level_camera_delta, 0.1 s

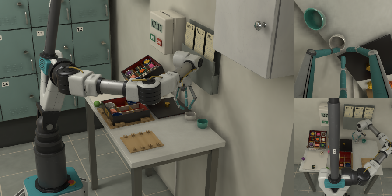R 210 988 1980, 13 98 16, -79 0 61, 22, tips 0 -17 199, 15 9 199, -15 9 200. Base. Camera 1047, 0 43 90, 100 0 0

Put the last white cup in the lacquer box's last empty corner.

R499517500500500500501t500500500i500500500m500500500
